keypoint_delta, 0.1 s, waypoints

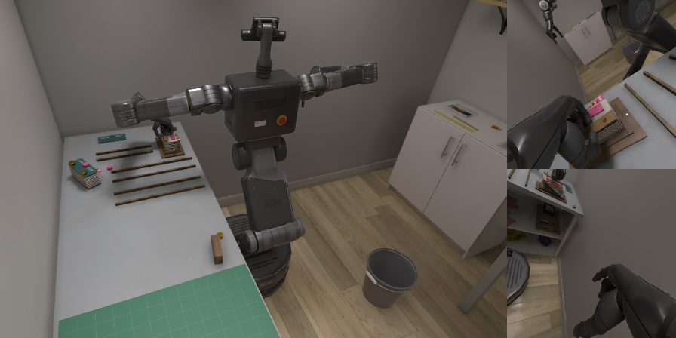R 291 844 1756, 0 100 0, -96 0 29, 59, tips 15 -4 124, 15 97 125, 6 43 74, -10 40 66, -22 39 59. L -396 915 1439, 3 100 -8, -92 0 -40, 6, tips 18 -31 107, 18 -61 108, 6 -43 68, -10 -41 61, -21 -40 55. Base. Camera 1811, 4 61 80, 100 -6 0

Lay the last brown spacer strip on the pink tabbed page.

R500500501495500500504501499t500500500i500500500m500500500r500500500l500500500 L500494500504500502496500499t500499498i500503499m500500500r500501501l500500500 B500500500
